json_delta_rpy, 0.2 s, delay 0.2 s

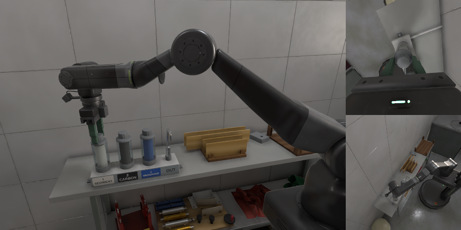R 433 628 182, 0 0 -100, 97 -24 0, 47. Base. Camera -279 491 500, 92 -18 -34, -20 -98 -3

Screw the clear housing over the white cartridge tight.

{"arm": {"rotation": {"roll": -0.1, "pitch": 0.0, "yaw": 8.4}}}
